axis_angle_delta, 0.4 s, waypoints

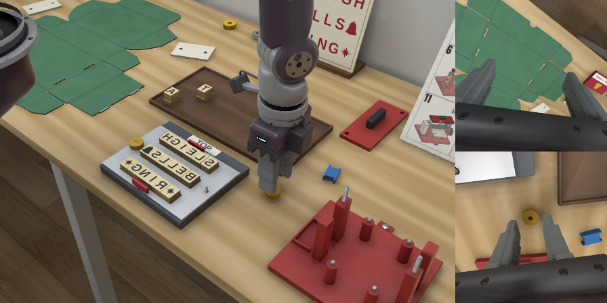R 286 -458 843, -1 1 -100, 94 -34 -1, 34. L 459 197 1052, 0 0 -100, 0 100 0, 94. Base. Camera -277 -563 1396, 71 23 -66, 30 -95 -1

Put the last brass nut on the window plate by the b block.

right position: -0.1 0.0 -2.8; rotation: -0.30 -0.03 -0.95 1.2
left position: 0.0 0.0 0.0
base: 0.0 0.0 0.0
